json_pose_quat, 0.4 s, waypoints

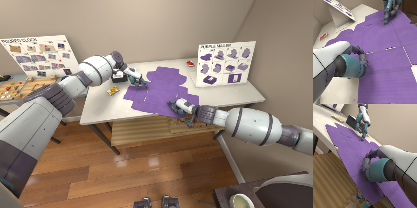R 574 -176 841, 26 16 -95, 84 45 30, 0, tips 44 96 117, 41 135 150, 7 50 81. L 803 98 862, -13 -1 -99, -6 100 0, 0, tips 45 -96 117, 40 -137 150, 8 -50 80. Base. Head -4 53. Camera 136 -6 1511, 61 -4 -80, -7 -100 0
{"right": {"position": [0.574, -0.176, 0.841], "rotation": [0.071, 0.507, 0.848, 0.136], "gripper": 0.000, "thumb": [0.044, 0.096, 0.117], "index": [0.041, 0.135, 0.150], "middle": [0.007, 0.050, 0.081]}, "left": {"position": [0.803, 0.098, 0.862], "rotation": [0.066, 0.029, -0.997, 0.002], "gripper": 0.000, "thumb": [0.045, -0.096, 0.117], "index": [0.040, -0.137, 0.150], "middle": [0.008, -0.050, 0.080]}, "base": [0.000, 0.000, 0.000], "head": [-0.071, 0.921]}

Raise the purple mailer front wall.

{"right": {"position": [0.575, -0.174, 0.834], "rotation": [0.066, 0.506, 0.852, 0.119], "index": [0.042, 0.129, 0.153], "middle": [0.007, 0.050, 0.080]}, "left": {"position": [0.803, 0.105, 0.857], "rotation": [0.069, 0.024, -0.997, -0.015], "thumb": [0.044, -0.096, 0.117], "index": [0.039, -0.127, 0.153]}}
